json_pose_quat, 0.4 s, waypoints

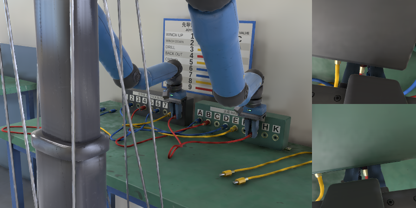R 667 -108 55, 16 0 -99, 0 -100 0, 16. L 672 252 56, 17 0 -99, -1 -100 0, 17. Base. Camera -582 -592 495, 77 59 -25, 61 -79 2
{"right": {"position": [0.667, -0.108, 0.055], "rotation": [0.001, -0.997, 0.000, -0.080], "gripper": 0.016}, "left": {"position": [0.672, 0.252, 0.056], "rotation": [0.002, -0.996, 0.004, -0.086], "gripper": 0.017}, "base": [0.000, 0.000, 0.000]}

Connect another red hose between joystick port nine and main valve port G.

{"right": {"position": [0.672, -0.108, 0.056], "rotation": [0.001, -0.996, -0.001, -0.085], "gripper": 0.000}, "left": {"position": [0.678, 0.252, 0.056], "rotation": [0.002, -0.996, 0.005, -0.090], "gripper": 0.000}}
